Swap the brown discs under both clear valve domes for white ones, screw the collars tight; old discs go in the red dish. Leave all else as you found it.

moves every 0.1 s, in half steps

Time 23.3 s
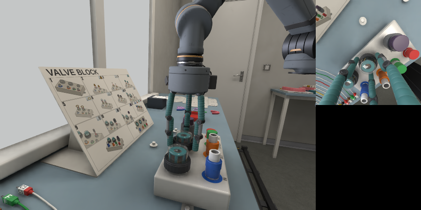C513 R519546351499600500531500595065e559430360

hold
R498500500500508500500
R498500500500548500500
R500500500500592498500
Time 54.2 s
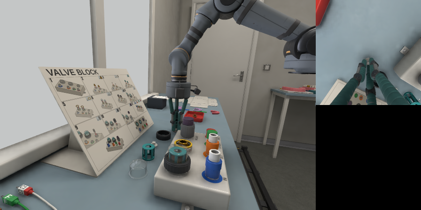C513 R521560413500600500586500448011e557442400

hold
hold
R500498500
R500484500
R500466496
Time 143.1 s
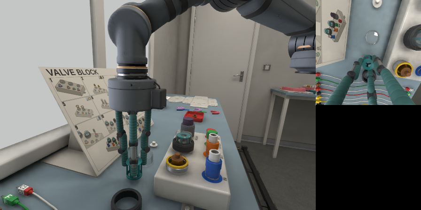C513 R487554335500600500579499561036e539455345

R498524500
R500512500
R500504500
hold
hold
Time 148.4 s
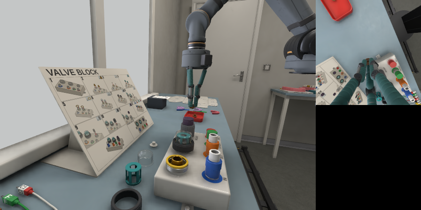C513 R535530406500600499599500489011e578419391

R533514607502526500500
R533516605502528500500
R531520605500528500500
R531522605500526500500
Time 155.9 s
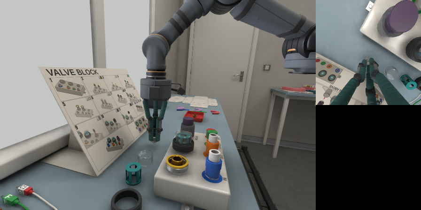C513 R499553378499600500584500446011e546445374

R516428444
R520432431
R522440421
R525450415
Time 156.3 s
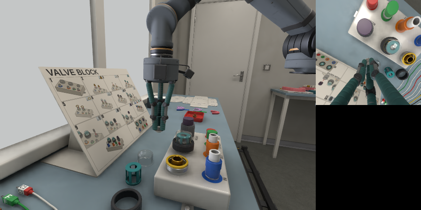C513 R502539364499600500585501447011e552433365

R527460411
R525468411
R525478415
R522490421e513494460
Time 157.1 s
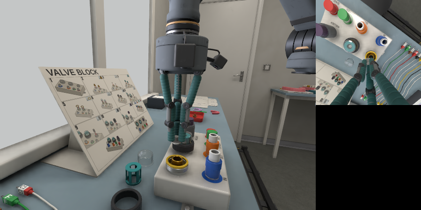C513 R512534332500600500584500447011e558428347

R504538486500500500500
R500534496
R500526500
R500518500
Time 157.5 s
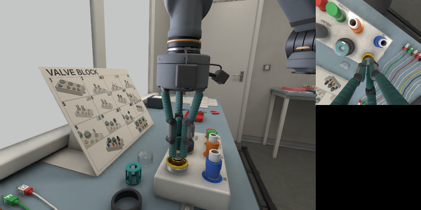C513 R512541330500600500585500447011e555432345

hold
R500504500
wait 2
R500502500500500500512
hold
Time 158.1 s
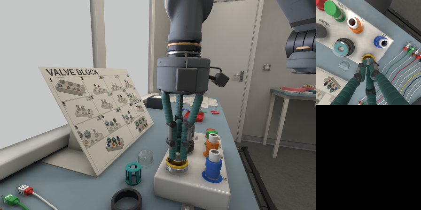C513 R512542330500600500584500447012e555432345

hold
hold
hold
hold
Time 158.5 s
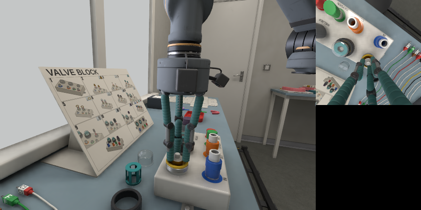C513 R512543330500600500584500447023e555432345

R500492500500492500500
R500478500500476500500
R492466502500464500500
R482462503500460500500
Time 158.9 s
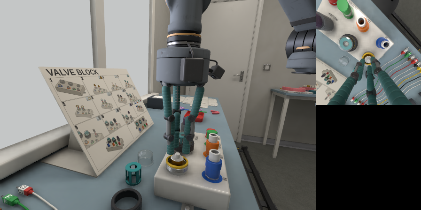C513 R511537330500600500593500463023e556430346

R460472507500460500532
R436494512500460500500
R419518516500460498500
R413538515500462500500
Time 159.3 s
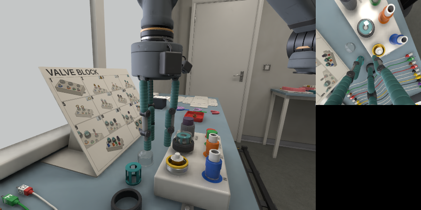C513 R497537333501600500600499492042e550436346

R426550514500462502500
R446556510498460502500
R466554507498460502500
R484546504500460502500
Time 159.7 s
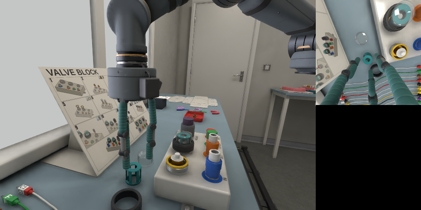C513 R487548335501600500598499521055e540451346

R496530500500470502500
R500512498500486502500
R500502500500496502500
hold
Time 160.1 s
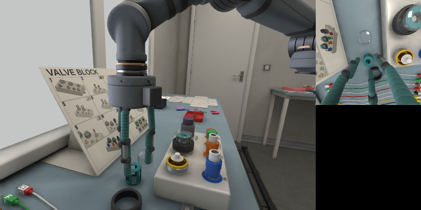C513 R487551335500600500595500531055e539454345

hold
R500508500
R500516500
R500522500
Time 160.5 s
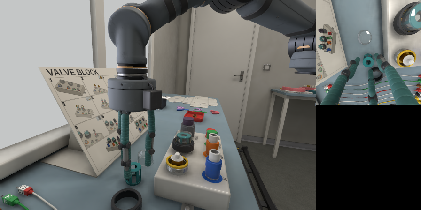C513 R487553335500600500595500531055e539455345

R500522500
R500516500
R500508500
R500504500
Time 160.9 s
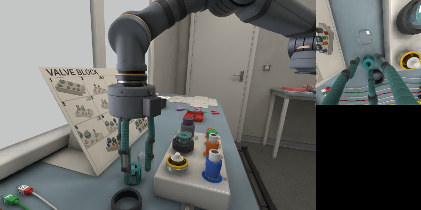C513 R487556335500600500595500531055e538457345

hold
hold
R500500500500500500475
hold
hold
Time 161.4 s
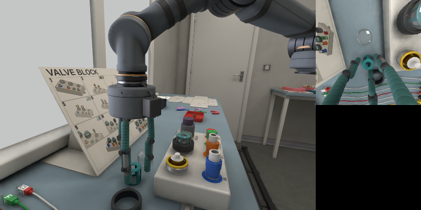C513 R487556335500600500595500531050e538457345

hold
hold
hold
hold
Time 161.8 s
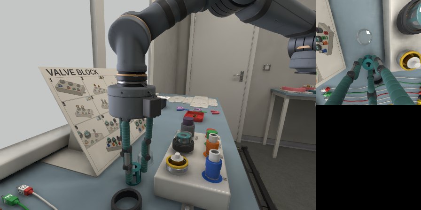C513 R487556335500600500595500531037e538457345

hold
R500498500
R502482500
R506464498
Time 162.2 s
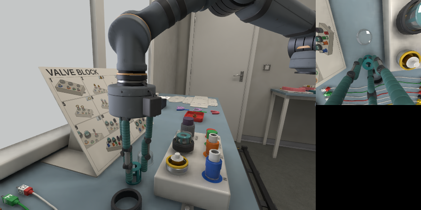C513 R487555335500600500595500531036e538456345

R522440497
R538424493
R554416490
R568422488
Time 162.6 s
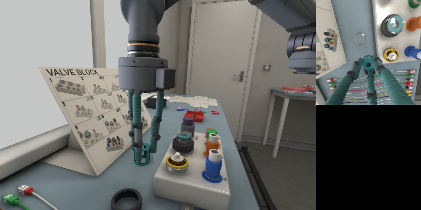C513 R494540333499600500595501531036e546442346

R572434486
R572450486
R562478488
R548506489
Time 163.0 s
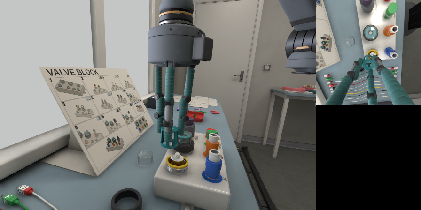C513 R509530331499600500595501531036e558428347

R526532495
R510548498
R502548500
R500538500
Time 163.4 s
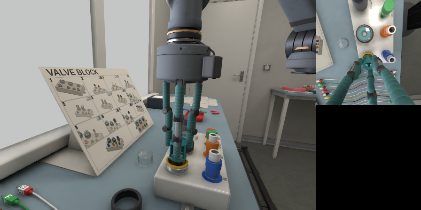C513 R512538330501600500595500531036e557431346

R500528500
R500520500
R500510500
hold
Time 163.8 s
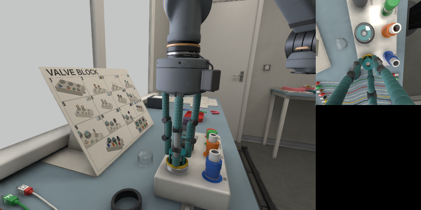C513 R512543330500600500595500531036e555433346

R502502500
hold
R500502500500500500514
hold
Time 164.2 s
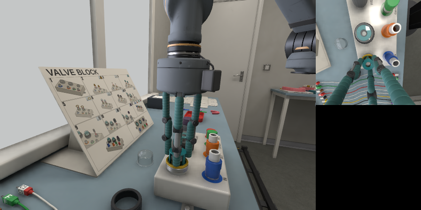C513 R512543330500600500595500531039e555433346

hold
R500500500
R500496500
R500484500500496500500
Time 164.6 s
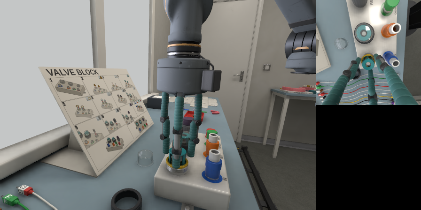C513 R512542330500600500595500532051e555433346

R498470500500492500500
R496454504500490500500
R490448512500486500511
R473460533500484500500
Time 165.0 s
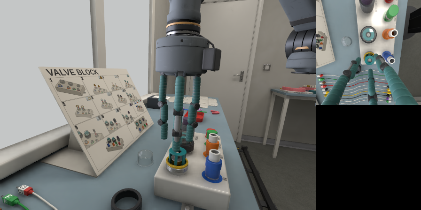C513 R510533332499600500592501540052e558429347

R454480555500486498500
R442506568500486498500
R440528572500486500500
R444548568500484502500
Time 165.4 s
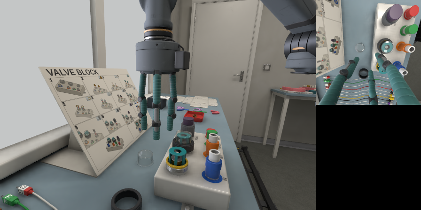C513 R499535346501600500587500550062e551434354

R454562559500484502500
R467568541500484502500
R479566523500486502500
R492556510500490502500
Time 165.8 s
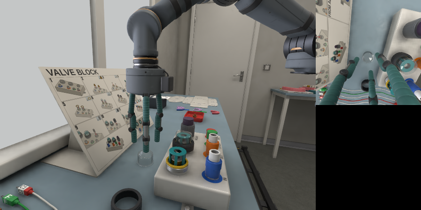C513 R493549354501600499581500559062e543446359

R498540502502492502500
R500520500
hold
hold
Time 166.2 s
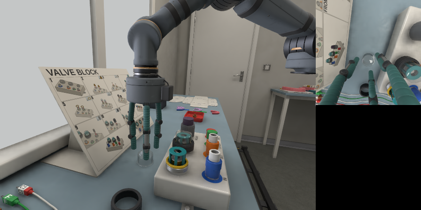C513 R492553354500600500579500561062e542449359

R500500500
R500504500
R500512500
R500522500
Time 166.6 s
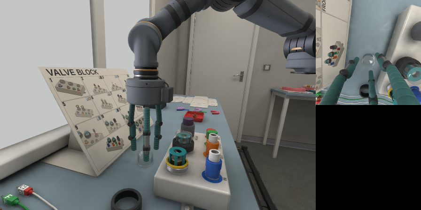C513 R492554354500600500579500561062e542449359

R500528500
R500528500
R500522500
R500512500
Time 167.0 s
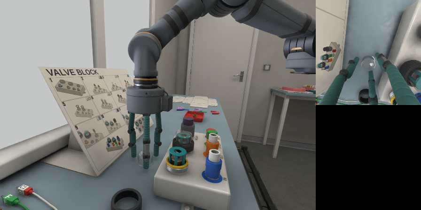C513 R492560354500600500579500561062e540453358

R500506500
hold
hold
R500500500500500500472
hold
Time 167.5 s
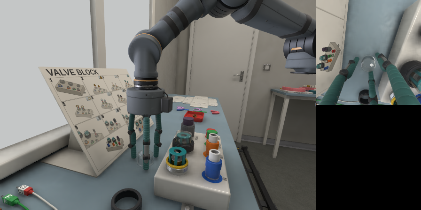C513 R492560354500600500579500561062e540453358

hold
hold
hold
hold
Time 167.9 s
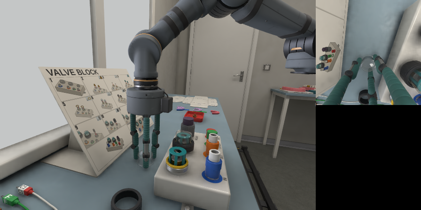C513 R492560354500600500579500561044e540453358

hold
hold
R500496500
R500484500
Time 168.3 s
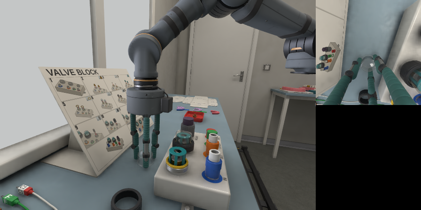C513 R492560354500600500579500561043e540453358

R502466498
R506444492
R513426482
R523416469
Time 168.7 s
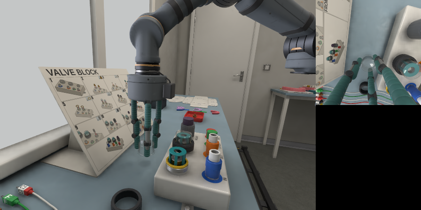C513 R494549352499600500579500561043e544445358

R535418455
R544428447
R548440441
R550456439
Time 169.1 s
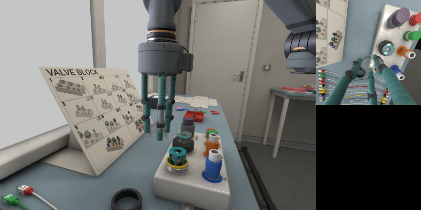C513 R502533342499600500579501561043e553432353

R548472441
R542496449e523488479
R533518461
R519538479
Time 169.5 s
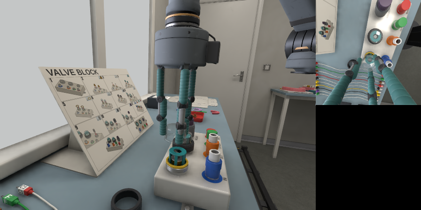C513 R511531331500600501579500561043e559428348

R506544492
R500542500
R500536502
R500526500
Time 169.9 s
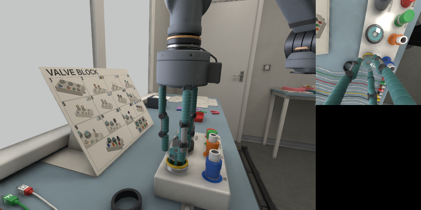C513 R512540330500600500579500561043e556432346

R500518500
hold
hold
R500502500
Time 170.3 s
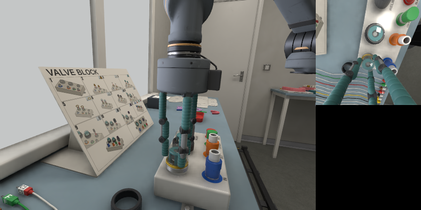C513 R512543330500600500579500561043e555433346

hold
R500502500500500500514
hold
hold
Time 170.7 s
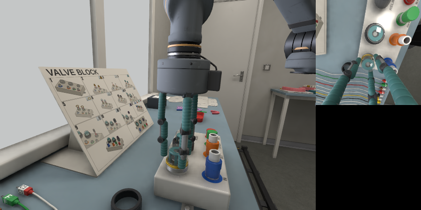C513 R512543330500600500579500561053e555433346

hold
R500496500
R500482500
R498466500
